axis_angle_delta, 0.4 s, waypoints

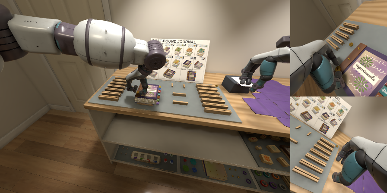R 742 -351 173, 0 0 -100, 100 0 0, 40, tips 22 28 153, 30 88 154, 6 88 154. L 738 147 59, -1 -7 -100, -33 -94 7, 11, tips 24 -36 133, 26 -80 135, 9 -54 93. Base. Camera 266 16 413, 78 15 -61, 18 -98 0

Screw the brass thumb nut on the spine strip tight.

right position: -0.1 0.0 0.0; rotation: 0.87 -0.48 0.13 0.1; gripper: 4.0; thumb: 0.0 0.0 0.0; index: 0.0 0.0 0.0; middle: 0.0 0.0 0.0
left position: -0.1 -0.2 0.0; rotation: 0.05 0.03 1.00 21.8; gripper: 1.1; thumb: 0.0 0.0 0.0; index: 0.0 0.0 0.0; middle: 0.0 0.0 0.0
base: 0.0 0.0 0.0
